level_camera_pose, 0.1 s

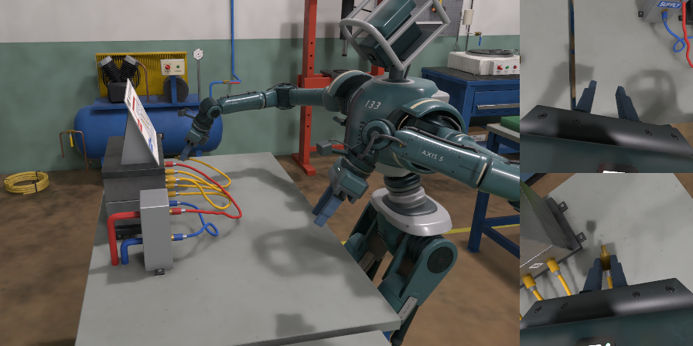R -270 569 1633, -50 86 6, 12 0 99, 16. L 130 447 910, -51 86 1, 1 0 100, 36. Base. Camera 1517, 0 36 93, 100 -1 0
R432642658450586506512500599016 L532612478449586501501500600036 B500500500

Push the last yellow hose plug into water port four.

R436635645451587497495501600008
